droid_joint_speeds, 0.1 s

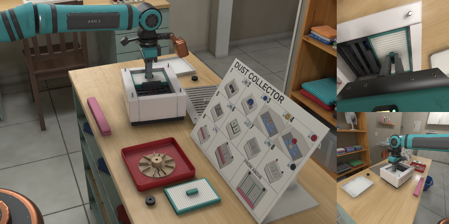R joints 22 12 84 0 84 11, 736 -269 110, 0 0 -100, 54 84 0, 11. Camera -144 -1240 775, 60 59 -54, 70 -71 1

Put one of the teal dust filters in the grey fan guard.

[0.01, 0.03, -0.02, 0.02, 0.05, -0.01, 0.71]
